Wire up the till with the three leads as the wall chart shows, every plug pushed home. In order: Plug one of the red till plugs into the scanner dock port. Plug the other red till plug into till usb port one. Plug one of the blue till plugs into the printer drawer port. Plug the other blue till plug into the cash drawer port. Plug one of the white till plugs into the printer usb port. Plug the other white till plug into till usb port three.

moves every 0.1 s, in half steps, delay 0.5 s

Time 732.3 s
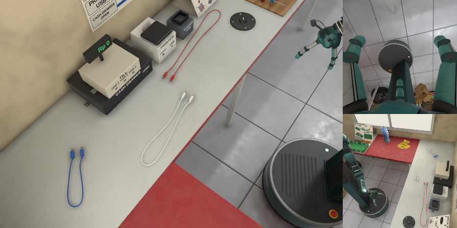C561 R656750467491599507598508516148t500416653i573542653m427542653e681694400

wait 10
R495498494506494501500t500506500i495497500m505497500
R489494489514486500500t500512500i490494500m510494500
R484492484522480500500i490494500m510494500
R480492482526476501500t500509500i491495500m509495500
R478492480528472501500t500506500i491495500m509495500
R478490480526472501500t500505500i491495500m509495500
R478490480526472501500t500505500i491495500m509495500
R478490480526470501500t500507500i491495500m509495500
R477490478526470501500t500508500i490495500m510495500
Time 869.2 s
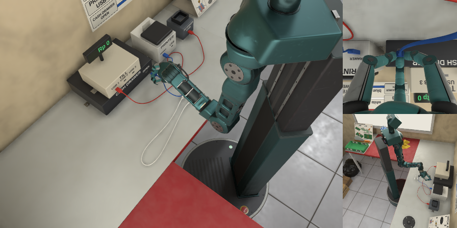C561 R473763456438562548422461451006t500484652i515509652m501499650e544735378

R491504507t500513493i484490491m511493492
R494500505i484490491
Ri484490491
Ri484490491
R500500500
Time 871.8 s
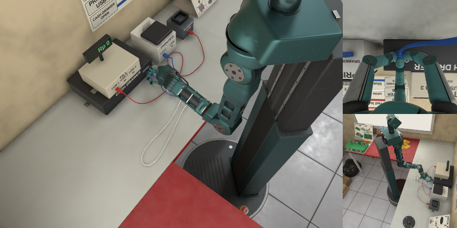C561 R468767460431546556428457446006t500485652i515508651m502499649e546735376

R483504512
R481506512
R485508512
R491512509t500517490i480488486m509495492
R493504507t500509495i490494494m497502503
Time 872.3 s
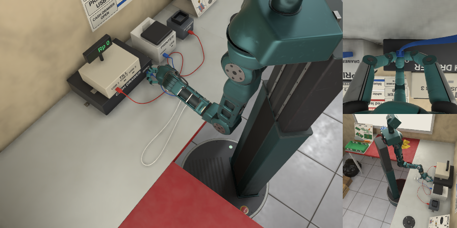C561 R468767461431546556428457446006t500485652i514508651m502499649e545735377

Rt500505498i495497498m491505510
Rt500501500i500500501m487508512
Rt500497501i505503503m485509513
Rm486508511
R498502502500500500500
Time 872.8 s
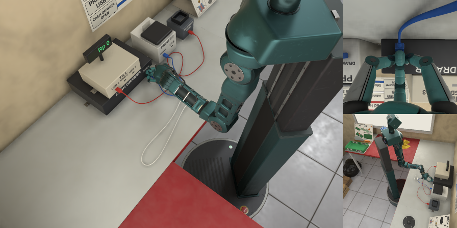C561 R465768463431547555428457446006t500493648i504502646m519489634e543735379

hold
hold
Rt500502500i497498499m490506508
Ri498499500m491505508
Rm489506508
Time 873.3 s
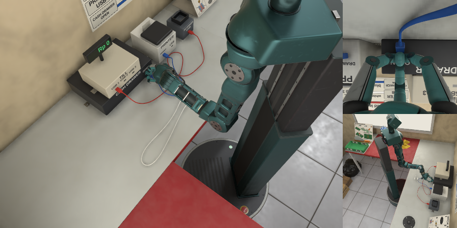C561 R465768463431547556427457446006t500491649i507504649m514492640e543735379

R500500500
R504492496498498500500t500497501i502501501m483510510
R509486493498498498500t500491502i507504502m473515512
R515488488498500498500t500488502i510506502m469518512
R517494488498500496500
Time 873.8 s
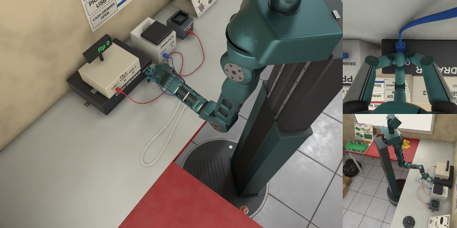C561 R465768463431547556427457446007t500490650i509505650m513493641e543735379

R513502488495500494500m487508503
R507504493495500494500
R504508498495500494500
R502510500495500494500
R500514500495500494500
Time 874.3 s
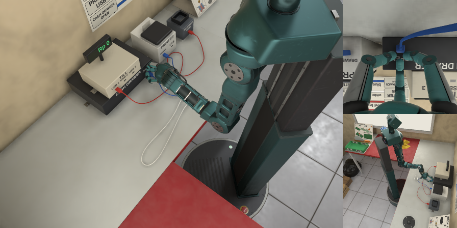C561 R467766461431548554427457447017t500481653i516509652m489506651e544735378

R498518502
R496520502498500498500
R496518502
R496514502
R496510502
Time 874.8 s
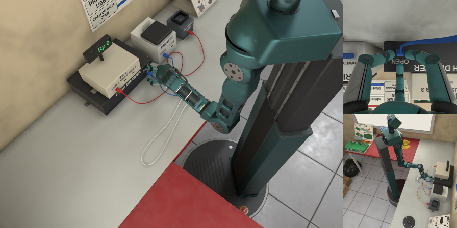C561 R469768460434554552425458448027t500478653i519511652m481511653e544735377

R498508502
R498506502
hold
Rm500500499
Rt500504500i497498500
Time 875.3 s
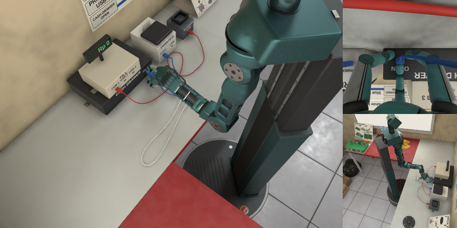C561 R468772460434555552425458449028t500478653i519511652m481511653e543735379

Rt500506500i496498500m501500500
Rm499500500
Rt500506500i496498500
Rt500502499i498499499m502499499
Rt500506497i492495496m509495497
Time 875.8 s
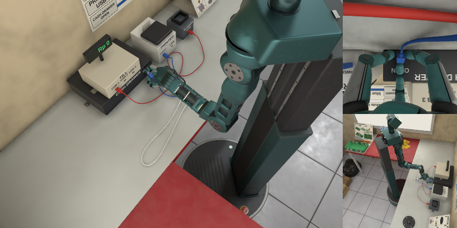C561 R468773461434555551425458449028t500478653i519511652m481511652e543735379

Rt500507496i490495495m510494496
Rt500509496i489494495m511494496
Rt500509496i488494494m512493494
Rt500510496i487493494m513493494
R498500500t500511495i486492493m508495496
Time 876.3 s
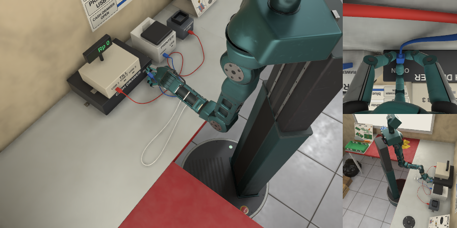C561 R468773461435555551425458449022t500483653i516510653m480511652e543735379

Rt500512494i485491492m509495496
R500498498t500513494i484491491m510495496
R504496496t500514493i483490490m510494495
R507494493i482489490m511494495
R511490493500500498500t500515492i481488488
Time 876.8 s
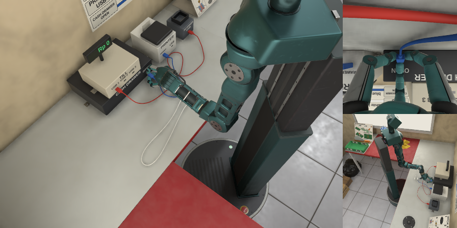C561 R468773460435555551425458449017t500484652i515509652m485508650e543735379

R509484493t500516491i480487487m507496496
R507482493498500496500t500517491i479486487m508496496
R504486496i479485486m509495495
R502490498i479485485
Ri479485485
